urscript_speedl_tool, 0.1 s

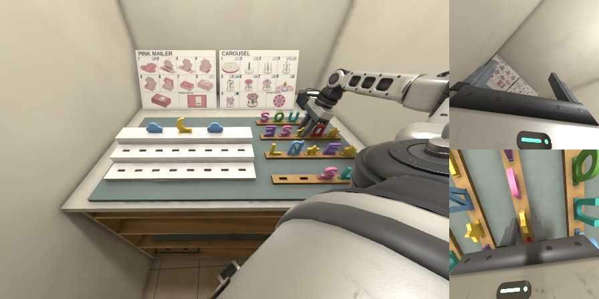R 327 379 507, -26 97 0, -1 0 100, 28. L -323 -328 196, -9 14 99, 81 -56 16, 110. Base. Head -38 44. Camera 435, 0 69 72, 100 0 0

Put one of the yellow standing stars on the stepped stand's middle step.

speedl(in_tool([0.003, 0.000, 0.005, 0.00, 0.00, 0.00]), a=5) # right
rq_move(253) # right
speedl(in_tool([0.000, 0.000, 0.000, 0.00, 0.00, 0.00]), a=5) # left
rq_move(0) # left
set_base([0.000, 0.000, 0.00])
set_head([0.00, 0.00])
